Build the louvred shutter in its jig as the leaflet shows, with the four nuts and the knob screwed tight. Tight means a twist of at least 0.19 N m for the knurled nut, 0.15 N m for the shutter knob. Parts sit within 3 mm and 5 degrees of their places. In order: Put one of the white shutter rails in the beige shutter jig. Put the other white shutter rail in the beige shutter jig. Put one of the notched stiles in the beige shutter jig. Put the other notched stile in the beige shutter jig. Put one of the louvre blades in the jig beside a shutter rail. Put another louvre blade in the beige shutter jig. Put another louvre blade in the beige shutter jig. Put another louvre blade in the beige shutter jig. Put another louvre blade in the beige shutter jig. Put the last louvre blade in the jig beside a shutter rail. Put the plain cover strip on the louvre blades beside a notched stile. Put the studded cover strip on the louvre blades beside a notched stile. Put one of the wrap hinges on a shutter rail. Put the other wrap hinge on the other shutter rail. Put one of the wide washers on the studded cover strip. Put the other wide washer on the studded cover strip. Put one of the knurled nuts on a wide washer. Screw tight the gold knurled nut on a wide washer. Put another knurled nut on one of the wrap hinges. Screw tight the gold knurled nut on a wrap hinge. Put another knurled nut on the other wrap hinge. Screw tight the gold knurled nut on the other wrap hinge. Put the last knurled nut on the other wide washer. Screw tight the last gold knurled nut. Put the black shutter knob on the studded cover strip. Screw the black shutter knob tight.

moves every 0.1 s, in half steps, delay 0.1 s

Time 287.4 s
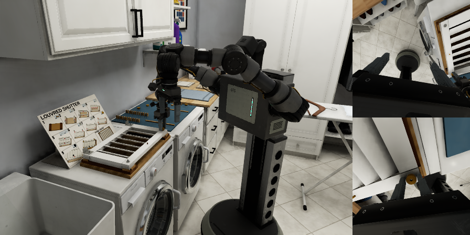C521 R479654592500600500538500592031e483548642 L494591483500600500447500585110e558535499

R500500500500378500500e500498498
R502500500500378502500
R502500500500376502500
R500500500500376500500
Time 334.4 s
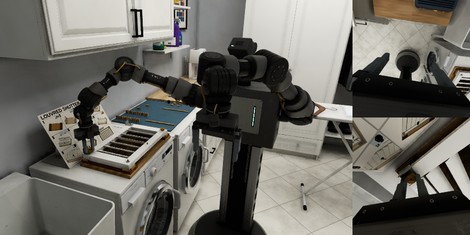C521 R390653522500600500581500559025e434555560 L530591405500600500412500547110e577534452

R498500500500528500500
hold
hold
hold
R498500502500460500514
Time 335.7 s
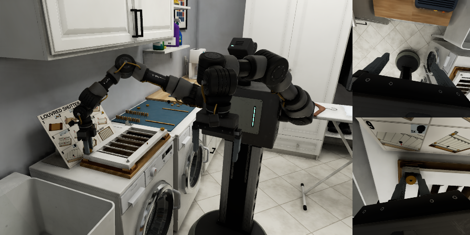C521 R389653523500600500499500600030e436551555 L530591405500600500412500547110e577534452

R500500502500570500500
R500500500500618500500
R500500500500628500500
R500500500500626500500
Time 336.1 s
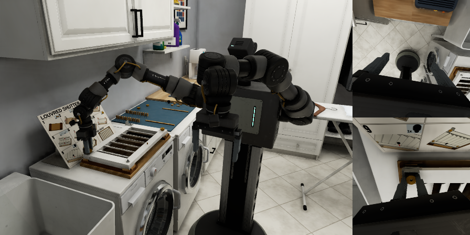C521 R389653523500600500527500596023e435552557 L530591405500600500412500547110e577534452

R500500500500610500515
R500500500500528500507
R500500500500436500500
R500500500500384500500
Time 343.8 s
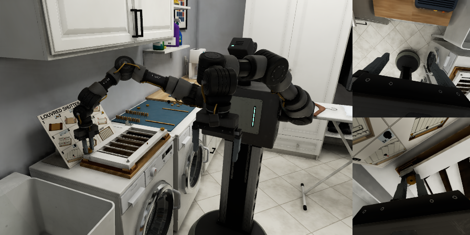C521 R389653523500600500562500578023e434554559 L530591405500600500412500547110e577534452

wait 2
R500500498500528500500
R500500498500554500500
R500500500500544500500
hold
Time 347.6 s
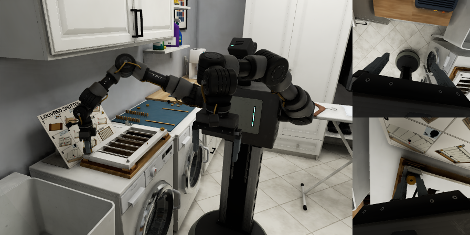C521 R389653523500600500481500598023e436550554 L530591405500600500412500547110e577534452

R500498500500582500500
R500498500500590500500
R500498500500590500500
R500498500500584500500
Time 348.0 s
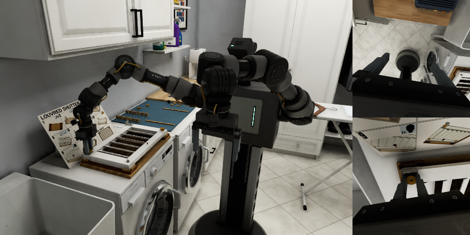C521 R389653523500600500534500594023e435552556 L530591405500600500412500547110e577534452

R500498500500554500500
hold
hold
hold
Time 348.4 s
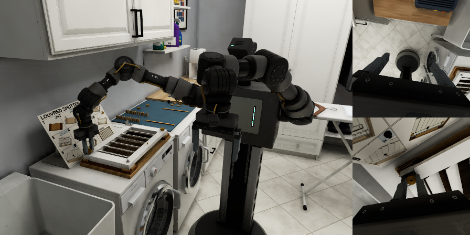C521 R389654523500600500561500579023e434554559 L530591405500600500412500547110e577534452

R500498498500502502514
R500498498500502502508
hold
hold
hold
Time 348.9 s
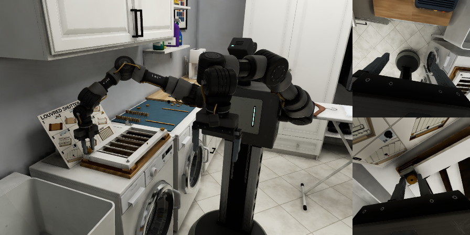C521 R389653523500600500562500579031e434554559 L530591405500600500412500547110e577534452

hold
R502492502
R502478500
R500464500
R500456500
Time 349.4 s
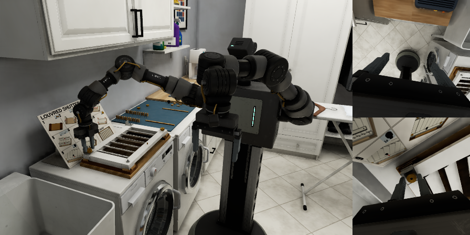C521 R389651523500600500562500579031e435553559 L530591405500600500412500547110e577534452

R500462500
R502478500
hold
R500502500500500498500
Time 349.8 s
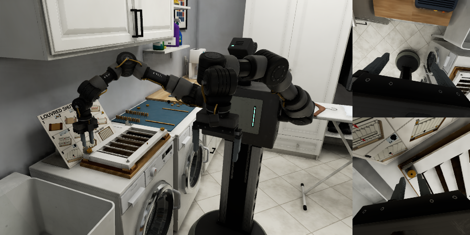C521 R389644523499600500562500579031e437549560 L530591405500600500412500547110e577534452

R500502500
hold
hold
hold
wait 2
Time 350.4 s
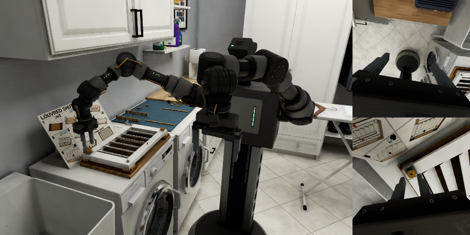C521 R389645523500600500562500579031e436550559 L530591405500600500412500547110e577534452

hold
R502500500 B500500505
B500500517
B500500531
R503498494 L504500496e518482498 B500500536
Le518484498 B500500526
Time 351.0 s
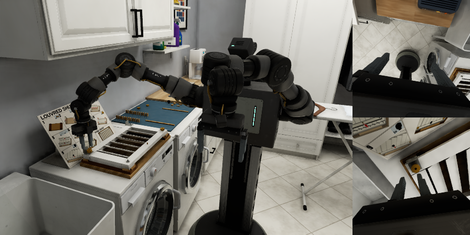C521 R390645515500600500558500581031e436550553 L536590403500600500410500543110e581534452

B497500510
R497500508 Le482518500 B490500500
L493496509 B478500498
R499500508 B467500499
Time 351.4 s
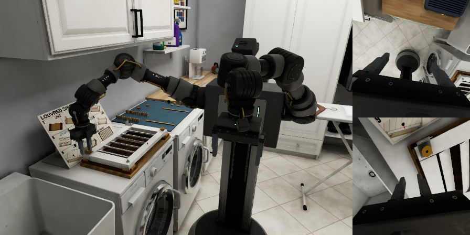C521 R393645506500600501555499584031e437550547 L544591401500600500408500539110e587533453

B456500500
B447500500
B440500500
B434500500
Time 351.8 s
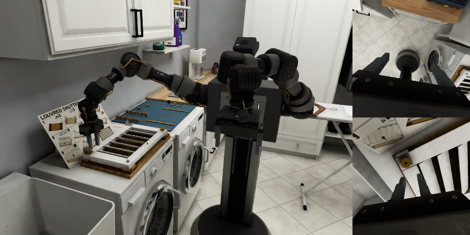C521 R399645522500600500555500584031e443550563 L550591417500600500408500539110e592535469

B432500500
B430500500
B433500500
B435500500
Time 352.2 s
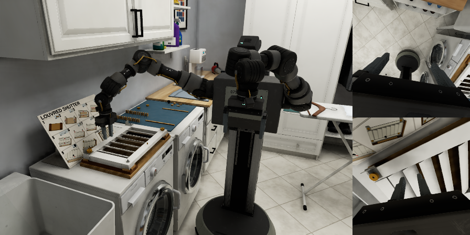C521 R410645548500600500555500584031e454550589 L560590444500600500408500539110e603534494

B441500500
B448500500
B458500500
B468500500
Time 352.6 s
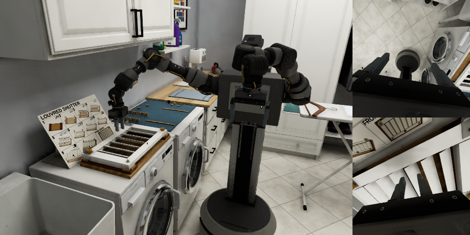C521 R420644571500600500555500584031e464550611 L571590467500600500408500539110e613534517

B480500500
hold
hold
hold
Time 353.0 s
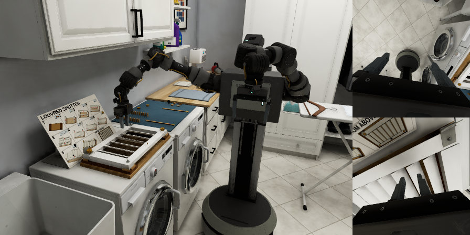C521 R424644580500600500555500584031e467550620 L574590476500600500408500539110e617534526

R498500520500512500507 B499500500
R500498548500524500500
R501498575500536500500
R498498588500544500500
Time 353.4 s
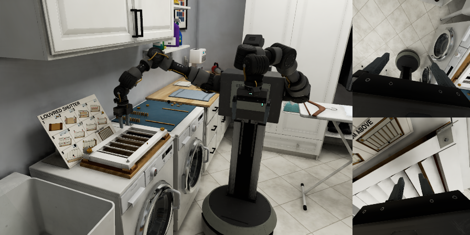C521 R423645584500600500561500579038e467550625 L574591475500600500408500539110e617535526

R496500602500554500500
R497500614500560500500
R498500627500566500500
R499500631502566500500
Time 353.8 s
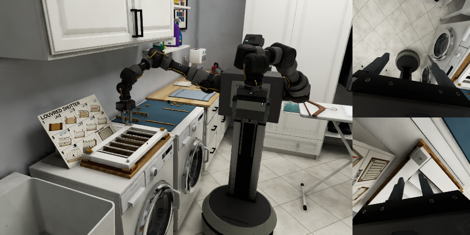C521 R423645604500600499585500552038e467553645 L574591475500600500408500539110e617535526

R499500631502568500500e522514591
R499500631502568498500
R497498631502568500500
R497498633502568500500
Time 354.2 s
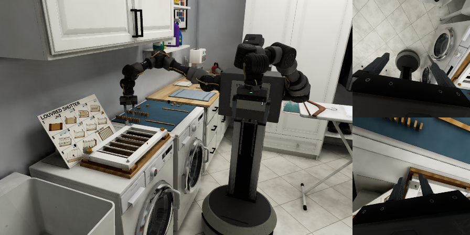C521 R423645631500600499600500507038e471557665 L574590476500600500408500539110e617534526

R497498633502568500500
R497498634502570500500
R497498633502570500500
R497498633502568500500
